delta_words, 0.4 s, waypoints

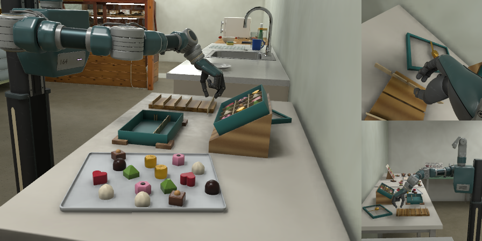R 125 293 1337, 0 100 1, 98 0 -19, 20, tips 15 29 124, 23 64 126, 7 64 125, -10 40 66, -22 39 60. Base. Camera 352, 1 29 96, 100 -3 0

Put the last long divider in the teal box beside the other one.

R down 18 close 9t500505500i500494500m500495500r500500500l500500500 B500500500
